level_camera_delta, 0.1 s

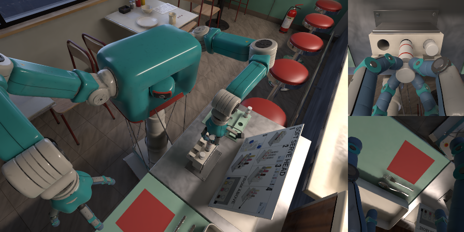R -200 500 116, 0 100 0, 75 0 66, 126, tips 0 -73 123, 72 0 123, 0 72 123, -72 0 123. L 182 633 387, 0 100 0, 12 0 -99, 18, tips 0 14 122, 15 0 122, 0 -17 123, -17 0 123. Base. Camera 1699, 3 79 62, 100 -4 0

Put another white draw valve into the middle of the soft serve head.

R500500500 L500502500502500502485t500486492i482500490m499524486r522500487 B500500500
